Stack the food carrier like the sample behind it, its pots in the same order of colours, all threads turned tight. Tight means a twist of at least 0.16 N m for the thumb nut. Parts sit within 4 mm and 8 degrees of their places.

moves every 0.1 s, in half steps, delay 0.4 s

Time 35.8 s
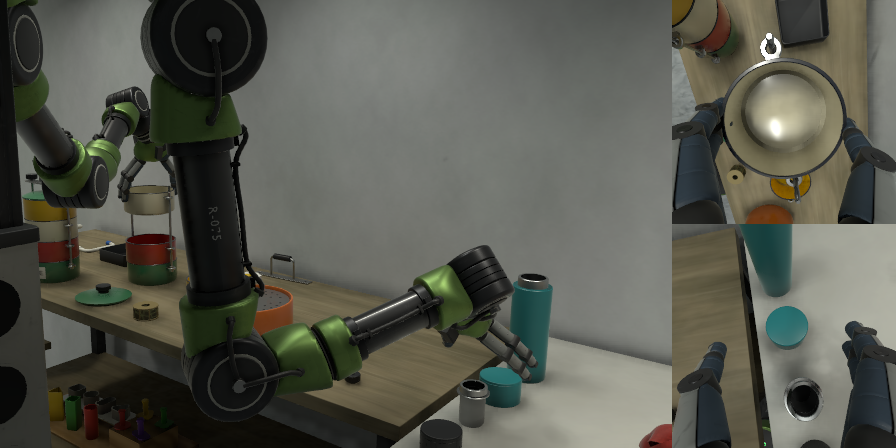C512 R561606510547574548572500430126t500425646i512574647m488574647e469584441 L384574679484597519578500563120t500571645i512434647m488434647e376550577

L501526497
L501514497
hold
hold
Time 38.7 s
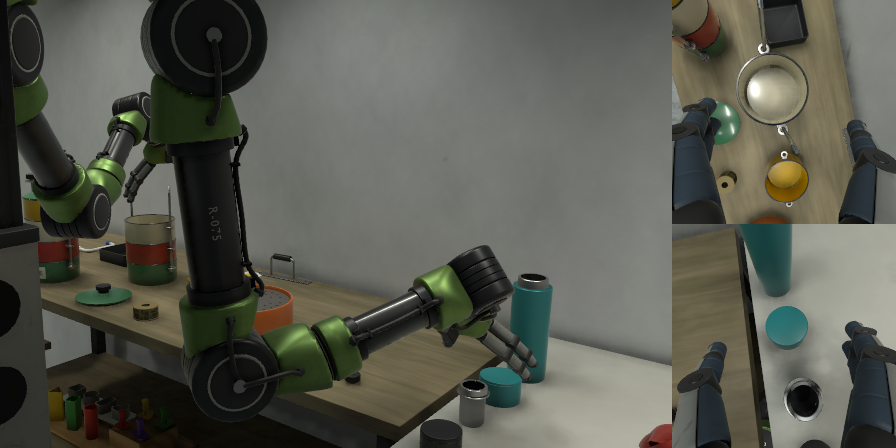C512 R561606510547574548572500430126t500425646i512574647m488574647e469584441 L395570670483590540582490556126t500582642i512420643m488420643e380562565

L581586426504516511500
L582586428498516513500
L578584429495516515500
L577578431492514514500
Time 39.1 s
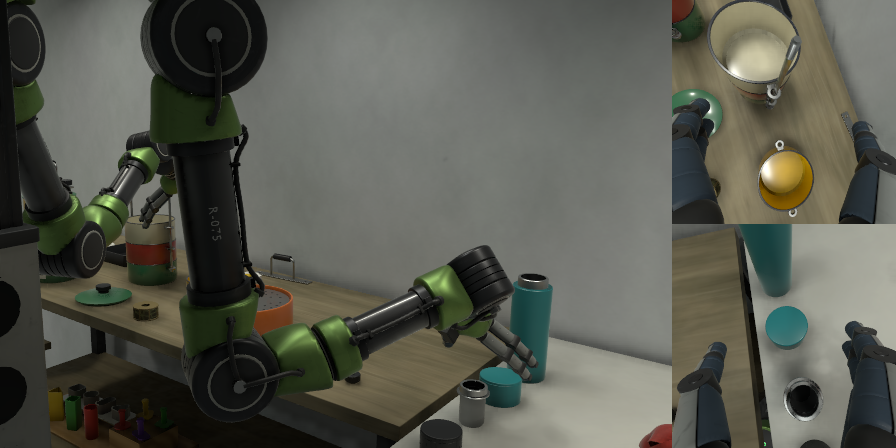C512 R561606510547574548572500430126t500425646i512574647m488574647e469584441 L408584658483582555587486548126t500585640i512416641m488416641e383575544

L564566443491512512500
L550550456493508509500
L530532472494506506500
L515518484
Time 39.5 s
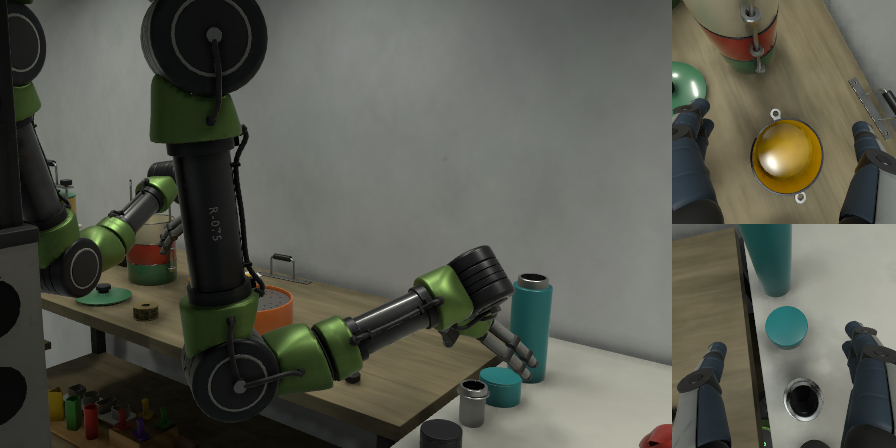C512 R561606510547574548572500430126t500425646i512574647m488574647e469584441 L422598646481581556591493540126t500585640i512416641m488416641e385579532

hold
hold
hold
hold
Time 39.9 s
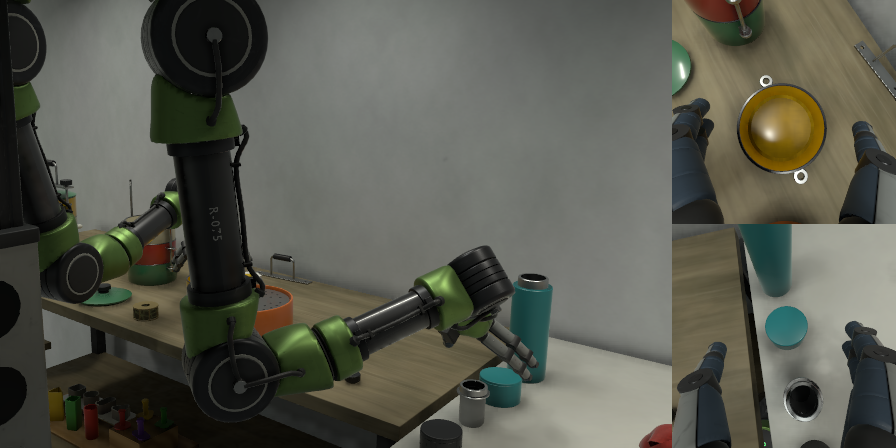C512 R561606510547574548572500430126t500425646i512574647m488574647e469584441 L430606639480582554593500536126t500585640i512416641m488416641e386580528

hold
hold
L496498501
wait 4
L499512498t500497502m500501500
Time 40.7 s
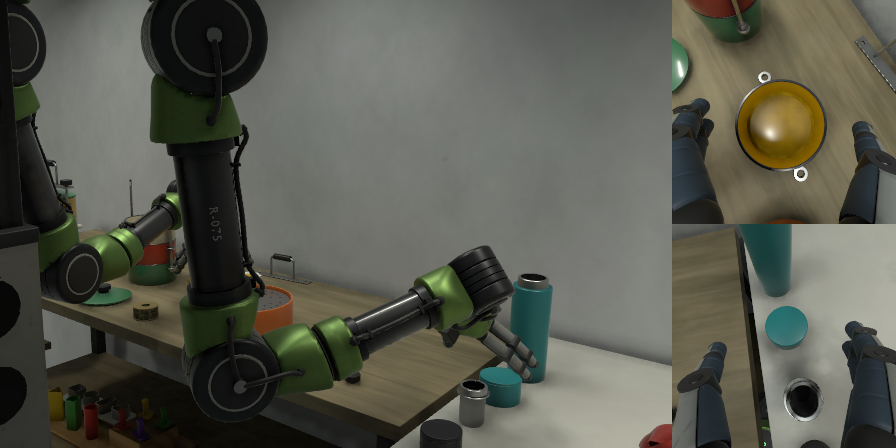C512 R561606510547574548572500430126t500425646i512574647m488574647e469584441 L430607639480582554594500535126t500585640i512416641m488416641e386580528

L499526498t500493503i500502501m500503501
L499542496i500504503m500504503
L499550498t500496502m500502502
L499548498m500502502
L499540498t500499501i500501500m500501500
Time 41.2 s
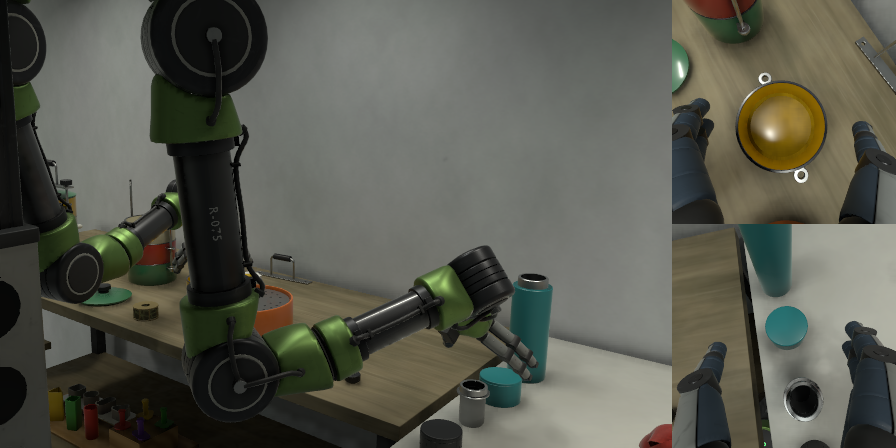C512 R561606510547574548572500430126t500425646i512574647m488574647e469584441 L430607639480582554594500535126t500585640i512416641m488416641e386580528

L499524498t500500501i500503502m500503502
hold
hold
L497500499t500495502i500504502m500504502
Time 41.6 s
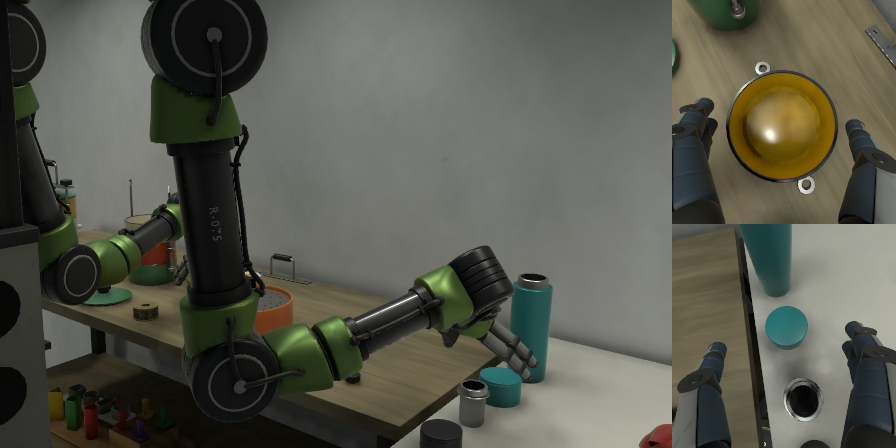C512 R561606510547574548572500430126t500425646i512574647m488574647e469584441 L430615639480582553593500535126t500579643i512420643m488419643e386580527

Lt500492501i500511502m500511502
Lt500492501i500513502m500513502
Lt500498501i500500501m500500501
Lt500494503i500499501m500499501
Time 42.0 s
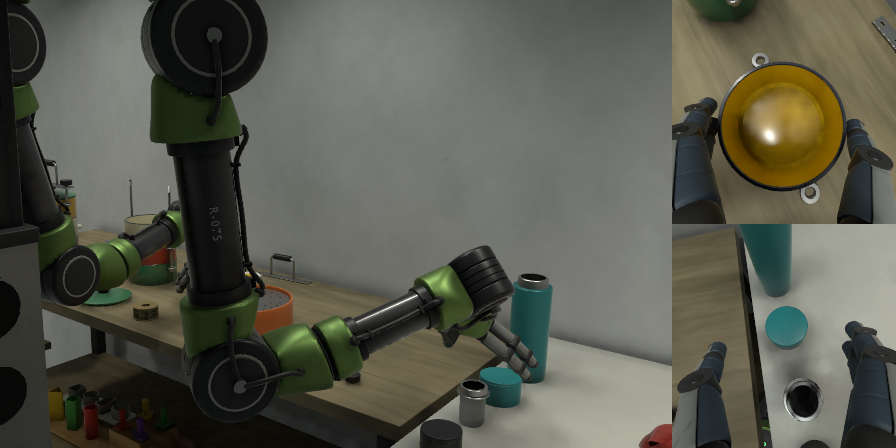C512 R561606510547574548572500430126t500425646i512574647m488574647e469584441 L430618639480582554594500535126t500579644i512422645m488422644e385581527

Lt500487506i500504503m500504503
Lt500485505i500511503m500511503
Lm500511504
Lt500486502i500514504m500514504
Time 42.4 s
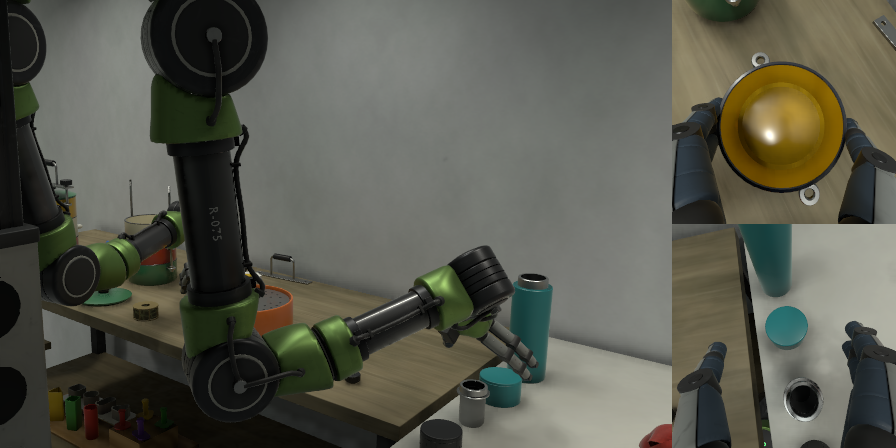C512 R561606510547574548572500430126t500425646i512574647m488574647e469584441 L430618639480582554594500535126t500573645i512430646m488430646e385581527

hold
hold
hold
hold
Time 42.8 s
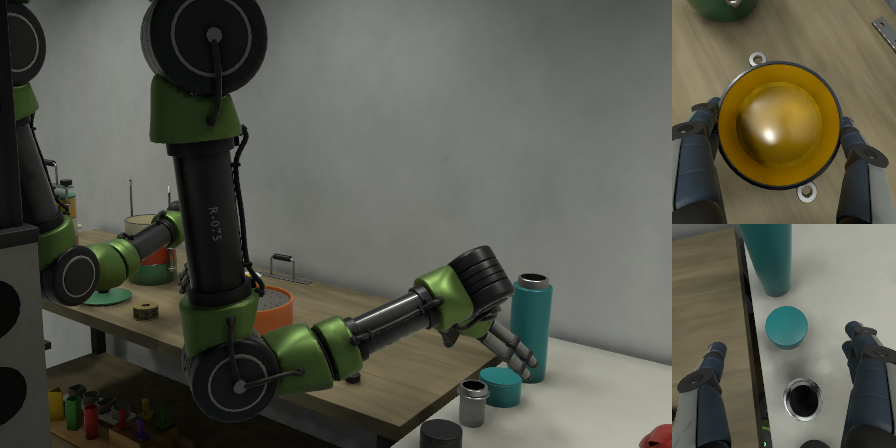C512 R561606510547574548572500430126t500425646i512574647m488574647e469584441 L430618639480582554594500535124t500569647i512428647m488428647e385581527

L499482498
L499462498
L498428501
L498400501
L497376499
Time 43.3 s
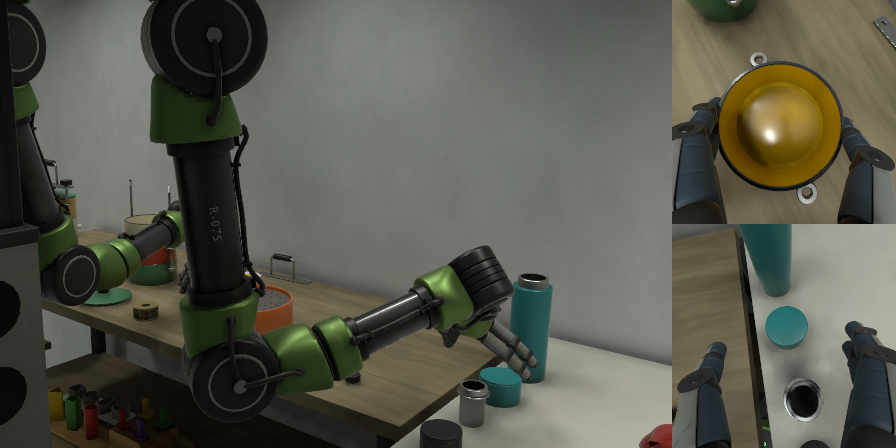C512 R561606510547574548572500430126t500425646i512574647m488574647e469584441 L430618639479582553594500535122t500568646i512429647m488429647e385580527

L499364498
L497360499
L494358502
L488360507500498500500
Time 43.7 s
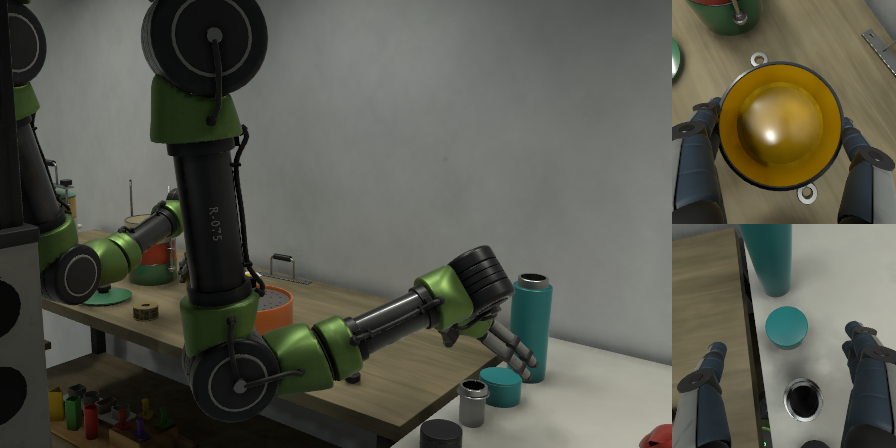C512 R561606510547574548572500430126t500425646i512574647m488574647e469584441 L430609639480582554594500535122t500568646i512429647m488429647e386580528

L481360513
L471364521
L462368531500496500500
L446380543
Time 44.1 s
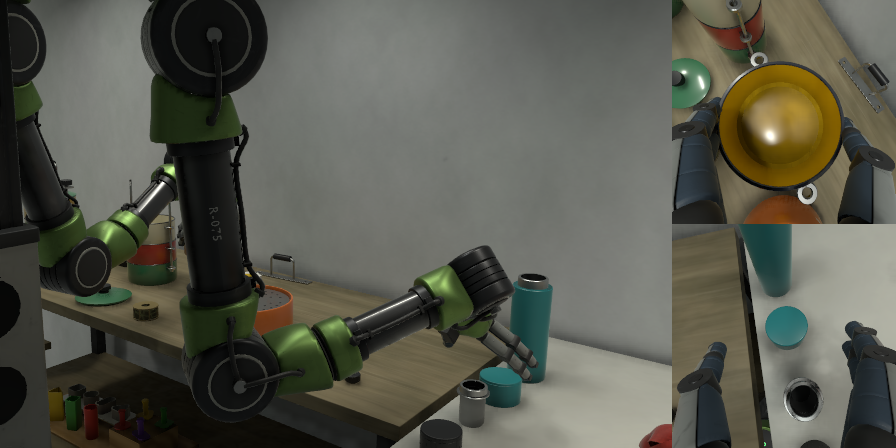C512 R561606510547574548572500430126t500425646i512574647m488574647e469584441 L430587639480582554594500535122t500568646i512429647m488429647e389578534

L433394556500494500500
L418414568500494500500
L408434576501492502500
L400456583501492502500
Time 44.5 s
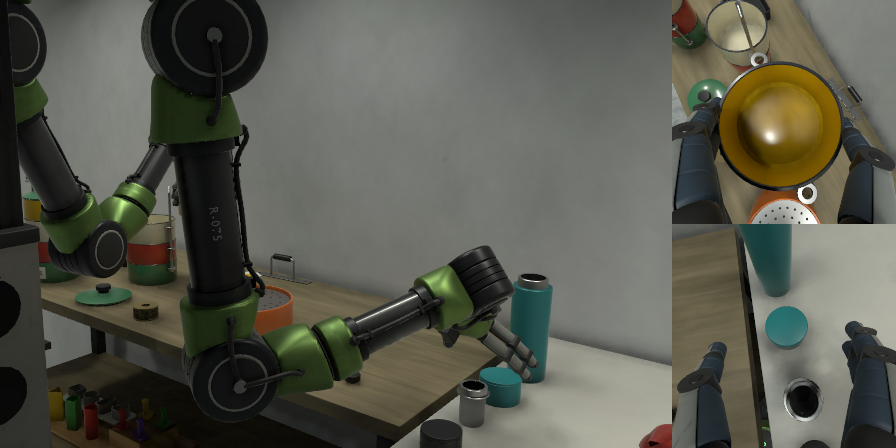C512 R561606510547574548572500430126t500425646i512574647m488574647e469584441 L426564643479582554593500536122t500568646i512429647m488429647e393573545

L395474587500492500500
L394486588500492500500
L394496588502492499500
L400508581502492499500
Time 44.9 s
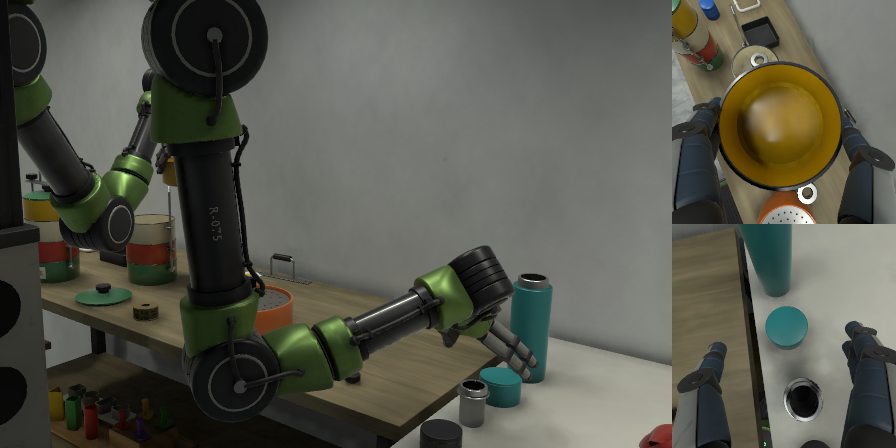C512 R561606510547574548572500430126t500425646i512574647m488574647e469584441 L414549653478582553592500539122t500568646i512429647m488429647e391565559

L412518573503492501500
L437528550
L463532528
L484524510
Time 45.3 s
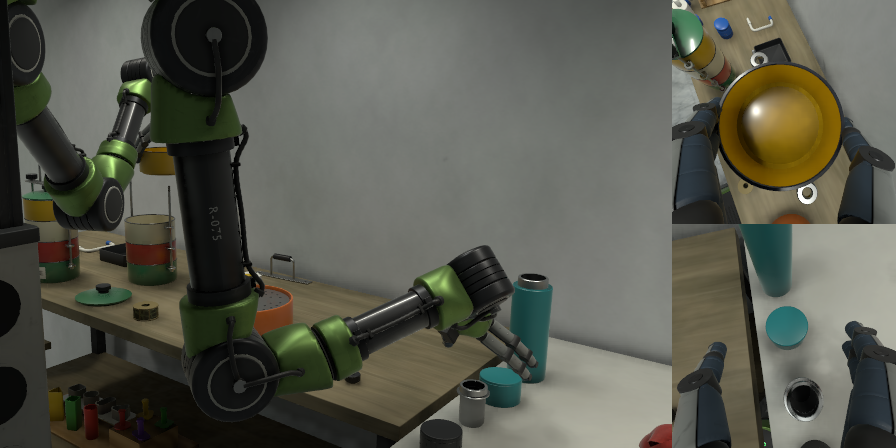C512 R561606510547574548572500430126t500425646i512574647m488574647e469584441 L397546668475582551590500544122t500568646i512429647m488429647e384558568

hold
hold
hold
hold
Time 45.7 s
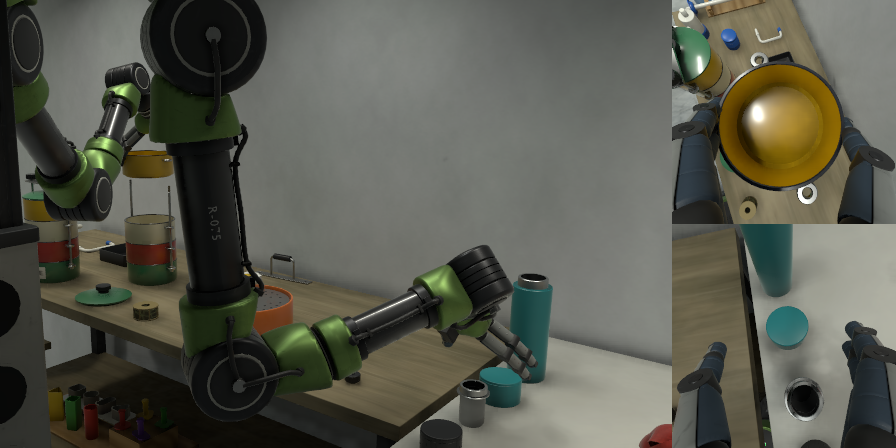C512 R561606510547574548572500430126t500425646i512574647m488574647e469584441 L385551678473582551588500547122t500568646i512429647m488429647e379555572

hold
hold
L502496495
hold
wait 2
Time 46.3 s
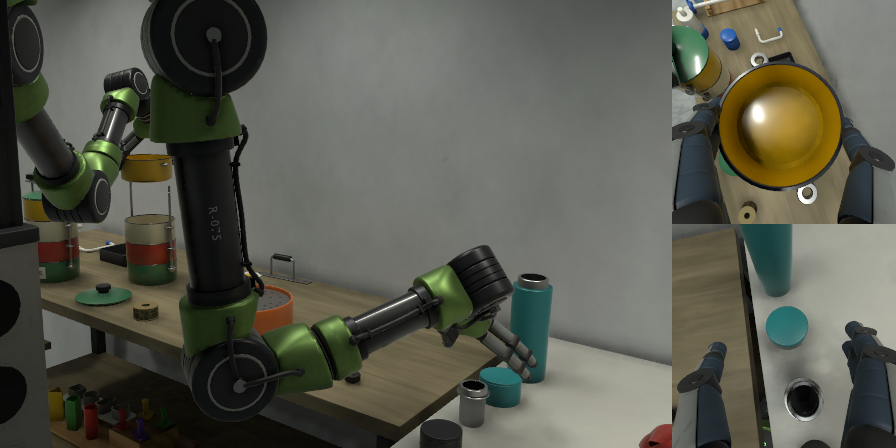C512 R561606510547574548572500430126t500425646i512574647m488574647e469584441 L384553679473582551588500547122t500568646i512429647m488429647e378556571

hold
L501510497
L503526497
L504546499500498500500
L504556499
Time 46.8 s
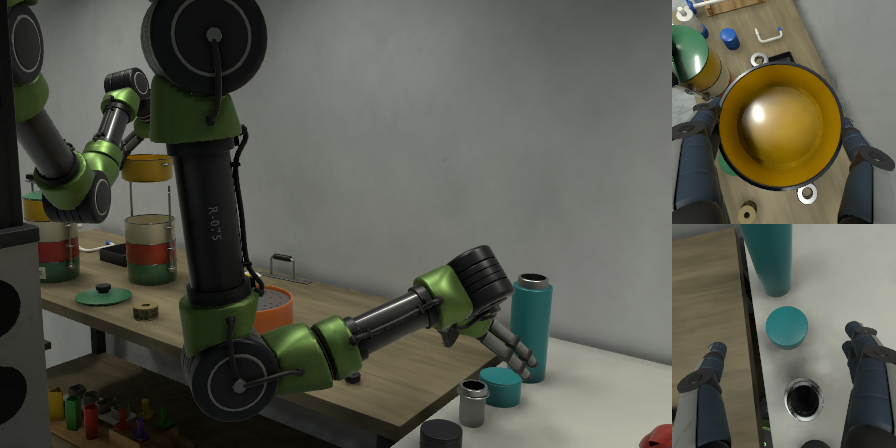C512 R561606510547574548572500430126t500425646i512574647m488574647e469584441 L384553679473582551588500547122t500568646i512429647m488429647e379556571

L501556497
L501546496
L501536496
L501534496
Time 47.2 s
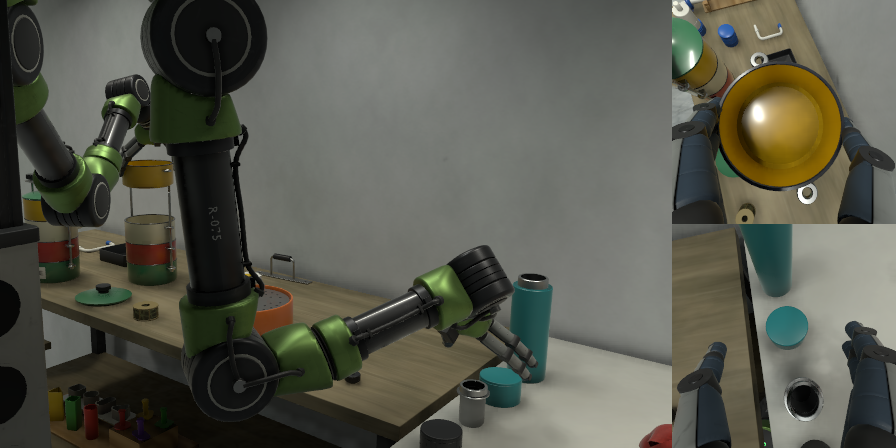C512 R561606510547574548572500430126t500425646i512574647m488574647e469584441 L385558679473582551588500547122t500568646i512429647m488429647e379558570

L501542497
L499552498
L499554498
L499546496
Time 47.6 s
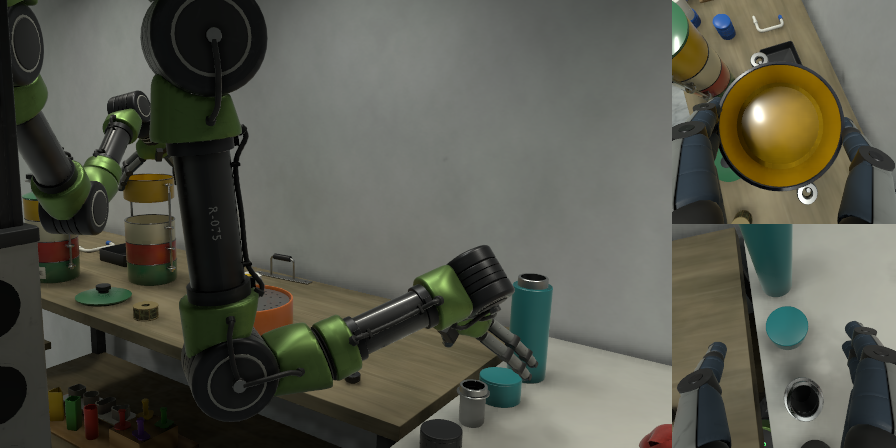C512 R561606510547574548572500430126t500425646i512574647m488574647e469584441 L385566679472582551588500548122t500568646i512430647m488429647e379561566

L499534496
L501524496
hold
L499504498
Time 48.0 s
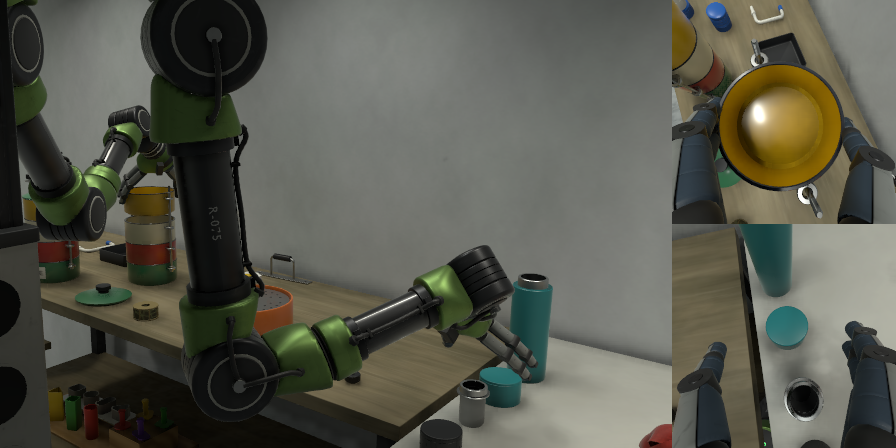C512 R561606510547574548572500430126t500425646i512574647m488574647e469584441 L385574679472582551588500548122t500568646i512430647m488429647e378563564

hold
hold
hold
L497498499t500491503i500510503m500510503
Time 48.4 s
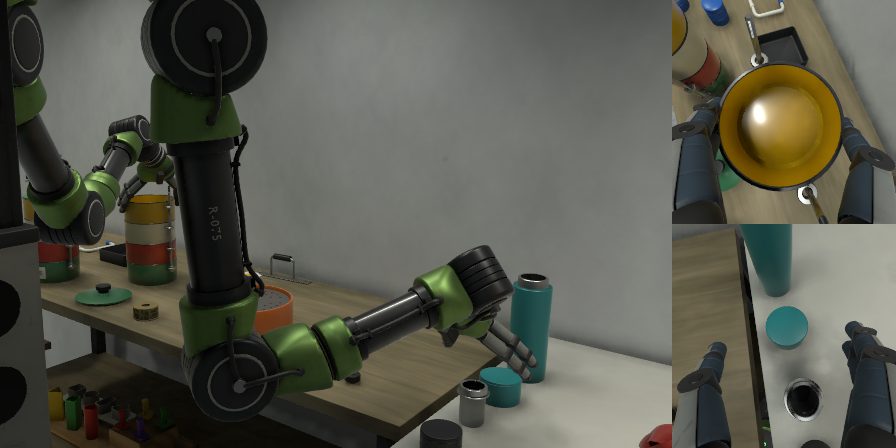C512 R561606510547574548572500430126t500425646i512574647m488574647e469584441 L385579679472582551588500548122t500568646i512430647m488429647e378564562

Lt500497501i500503501m500503501
Lt500501500i500499500m500499500
Lt500501500i500498500m500498500
Lt500502501i500497499m500497499
Lt500503500i500496498m500496498
Lt500507498i500494497m500494497
L499500498t500507497i500496498
Li500498499m500498499
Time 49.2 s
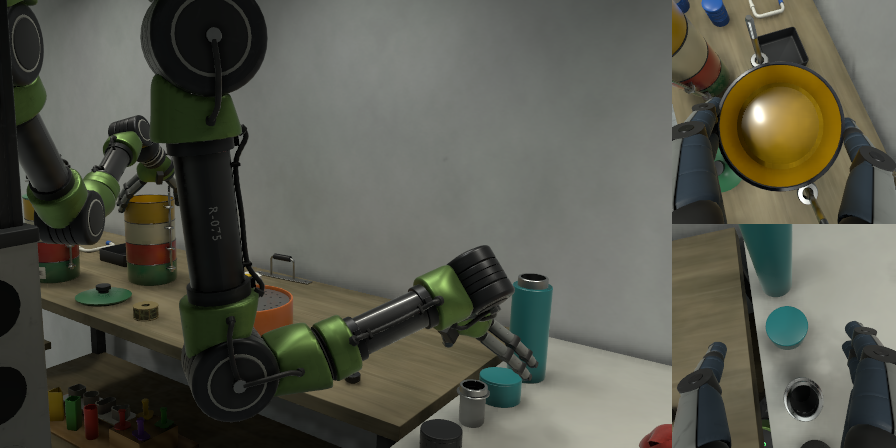C512 R561606510547574548572500430126t500425646i512574647m488574647e469584441 L385579679472582551588500547126t500572646i512427647m488427647e378564562

Lt500502499
L499496498
L499482496t500499500
L501462496
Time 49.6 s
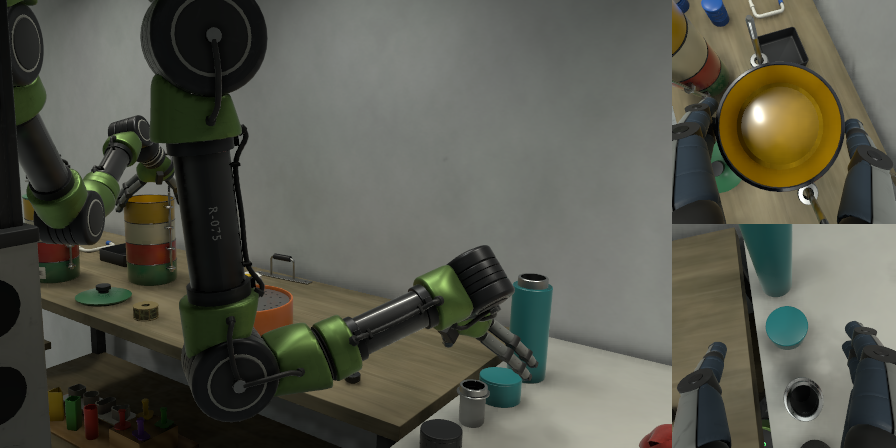C512 R561606510547574548572500430126t500425646i512574647m488574647e469584441 L384579679472582551588500548126t500579644i512422645m488422644e378564562

L502434489497502499500
L508416474497504497500
L516422443492510496500
L524446413490516495500t500497502i500504502m500503502
L526484390485520493500t500489502i500512502m500511502
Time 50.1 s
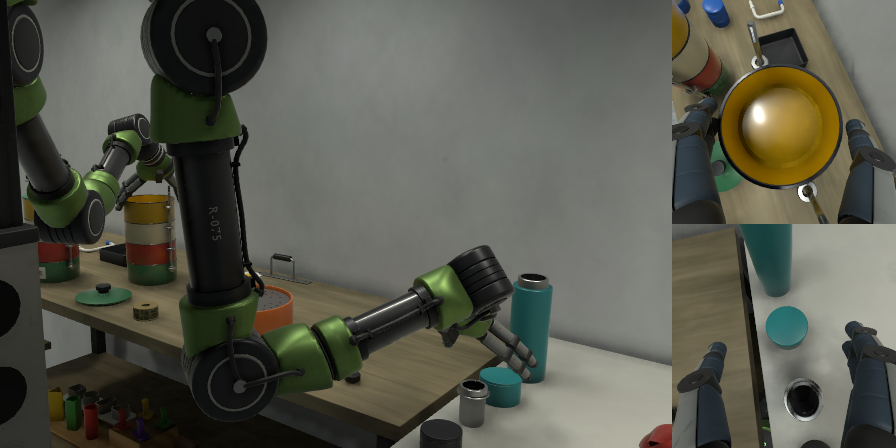C512 R561606510547574548572500430126t500425646i512574647m488574647e469584441 L384577679472582551588500547126t500579643i512422645m488422644e378564562

L521518382482522492500t500489502m500511502
L496542382478524493500t500488501i500511501m500510501
L468554388478526493500t500488500i500512500m500513500
L436558406478526493500t500489500i500512500m500512500
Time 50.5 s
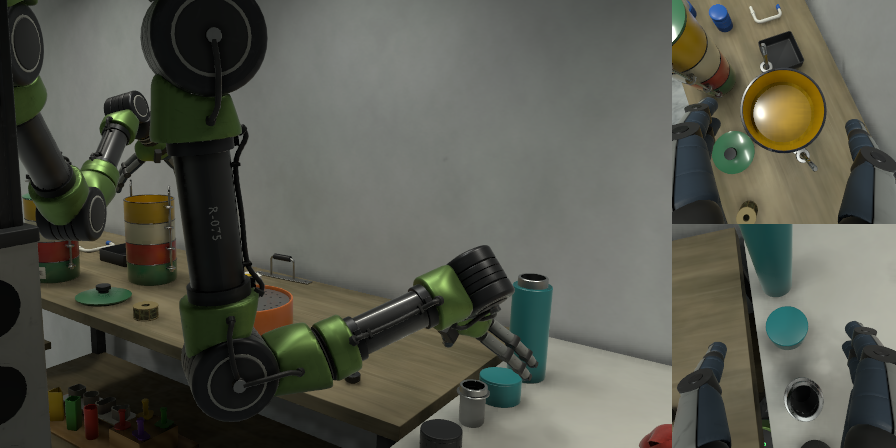C512 R561606510547574548572500430126t500425646i512574647m488574647e469584441 L387565672476584549590500543126t500578644i512423645m488422644e378563563

L413560423479524495500t500489500i500511500m500512500
L406570441482522496500t500489500i500511500m500512500
L410584452484518497500t500489500i500512500m500513500
L428602465486514497500t500489500i500511500m500512500
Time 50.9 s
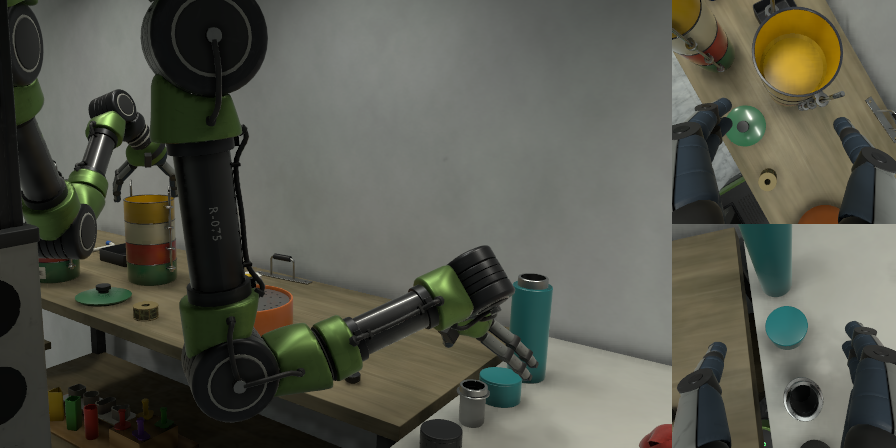C512 R561606510547574548572500430126t500425646i512574647m488574647e469584441 L389568655485588544594500533114t500566646i512436647m488434647e376570553

L446614475490510497500t500498500i500502500m500502500
L466618483t500492499i500506500m500506500
L481610488t500499500i500501500m500501500
L491588493t500493500i500506500m500506500
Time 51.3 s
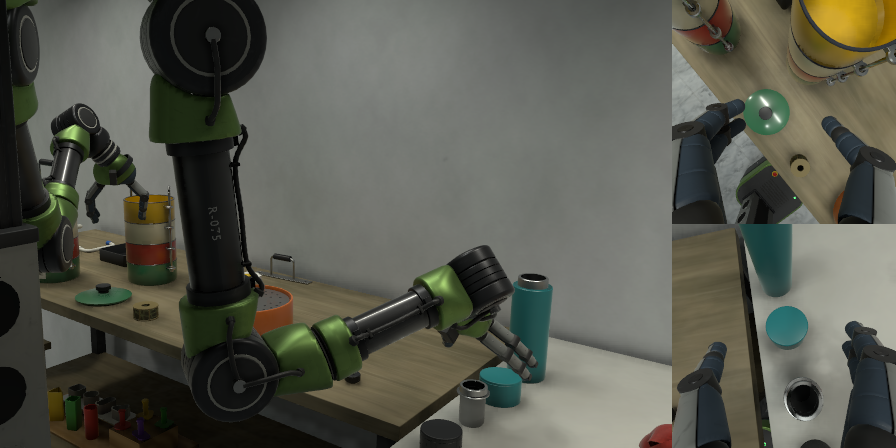C512 R561606510547574548572500430126t500425646i512574647m488574647e469584441 L374581642493594535598500518081t500550646i512452647m488451646e369574546

L496564495t500499500i500501500m500501500
L499536498
Lt500502500
hold
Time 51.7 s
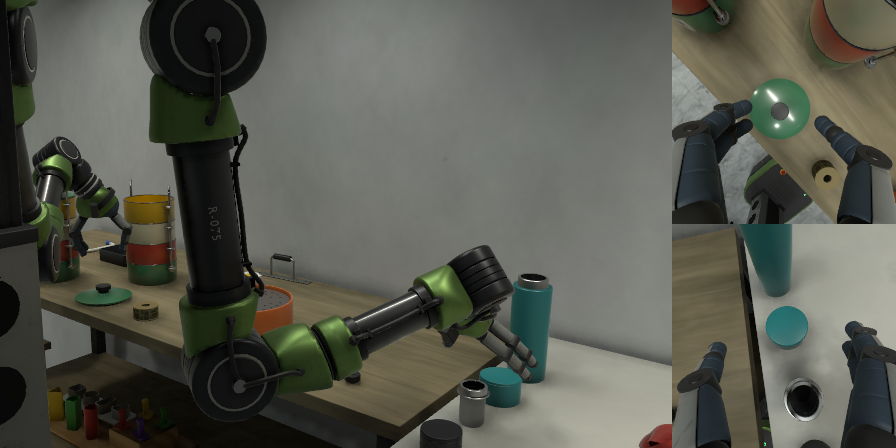C512 R561606510547574548572500430126t500425646i512574647m488574647e469584441 L367600638496595531599499514067t500542645i512458647m488458646e367577539

Lt500501500
hold
hold
L499510498t500498500i500502500m500502500
